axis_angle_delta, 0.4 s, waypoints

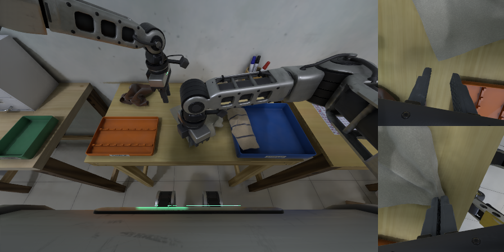R 320 -12 41, 0 0 -100, -87 -50 0, 2. L 497 91 87, 1 -5 -100, -99 10 -2, 32. Base. Head 0 56. Camera 111 0 446, 56 0 -83, 0 -100 0

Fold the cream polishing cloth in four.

right position: 0.0 0.0 -0.1; rotation: -0.74 0.30 0.60 0.3; gripper: 0.0
left position: -0.5 -1.3 -2.6; rotation: 0.17 0.06 0.98 17.5
head: -0.1 -0.1
